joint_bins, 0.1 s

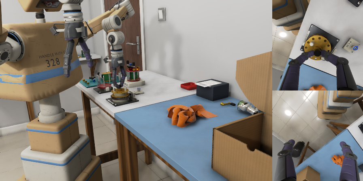R joints 154 27 -123 111 -71 49 77, 335 -235 1083, 0 0 -100, 0 100 0, 126, tips 0 -74 146, 0 74 147. L joints 120 23 -110 128 -68 14 90, 303 176 907, 0 0 -100, 24 97 0, 15, tips 0 16 145, 0 -16 146. Torso joints 443. Base. Camera 769 -939 1236, -31 91 -29, 95 31 -5

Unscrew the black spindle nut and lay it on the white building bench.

128 128 128 128 128 128 128 255 128 128 128 128 128 128 127 128 130 128 126 128 160 1 128 128 128 128 128 128 128 128 128 128
